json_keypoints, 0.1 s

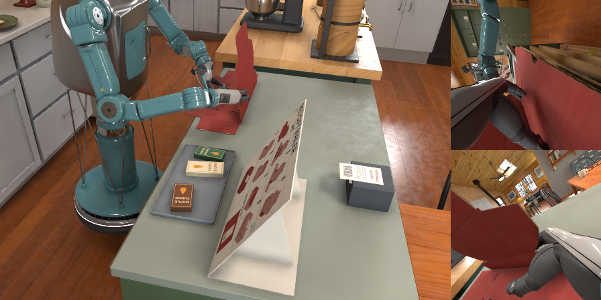R 561 -110 89, -4 96 -26, 100 2 -9, 75, tips 15 1 125, 21 90 126, 4 94 126. L 499 0 14, 78 -5 -63, 2 100 -5, 96, tips 15 14 122, 21 -103 125, 4 -106 125. Base. Camera 795 -1455 739, -15 82 -56, 98 21 4
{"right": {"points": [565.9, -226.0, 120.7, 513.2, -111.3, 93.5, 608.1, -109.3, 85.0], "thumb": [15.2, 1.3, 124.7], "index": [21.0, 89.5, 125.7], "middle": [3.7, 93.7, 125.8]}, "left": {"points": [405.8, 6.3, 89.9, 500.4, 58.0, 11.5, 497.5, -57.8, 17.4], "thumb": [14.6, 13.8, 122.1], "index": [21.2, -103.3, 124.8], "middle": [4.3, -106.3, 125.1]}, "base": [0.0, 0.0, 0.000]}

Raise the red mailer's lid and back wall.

{"right": {"points": [543.6, -227.8, 112.2, 484.2, -119.8, 75.6, 576.3, -108.2, 77.8], "thumb": [15.3, 1.3, 124.7], "index": [21.1, 87.0, 125.9], "middle": [4.8, 90.3, 125.7]}, "left": {"points": [406.6, 6.9, 82.1, 499.2, 56.0, 2.6, 497.5, -51.7, 7.2], "thumb": [25.3, 6.3, 124.0], "index": [24.2, -91.7, 127.7], "middle": [4.3, -106.3, 125.7]}, "base": [-0.2, 0.1, 0.000]}
